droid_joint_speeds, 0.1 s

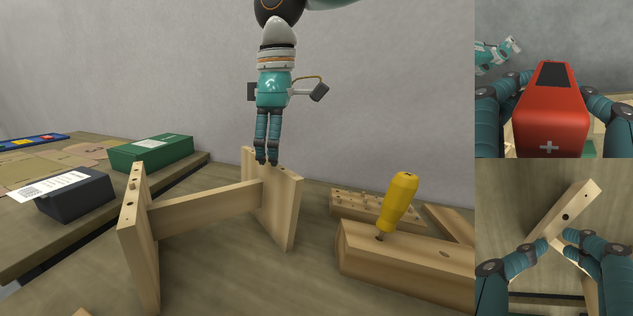R joints 104 40 -90 83 99 -77 -97, 514 -64 951, 4 -2 -100, -94 34 -5, 16, tips 0 -15 143, 12 18 147, -12 18 146. L joints 100 142 -75 119 -65 106 59, 166 527 1134, -2 1 -100, 54 84 -1, 35, tips 0 25 144, 12 -27 146, -12 -27 146. Torso joints 478. Base. Head 0 22. Camera 200 0 1070, 93 0 -37, 0 -100 0

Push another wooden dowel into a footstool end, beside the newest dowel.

[-0.03, -0.03, -0.01, -0.05, -0.03, 0.02, -0.02, 0.83, 0.000, -0.009, 0.003, 0.000, 0.000, 0.000, 0.000, 0.000, 0.000, 0.00, -0.01, 0.01, -0.01, 0.00, 0.00, 0.00, 0.84, 0.000, 0.000, 0.000, 0.000, 0.000, 0.000, 0.000, 0.000, 0.000, -0.002, 0.000, 0.000, 0.00, 0.00, 0.00]
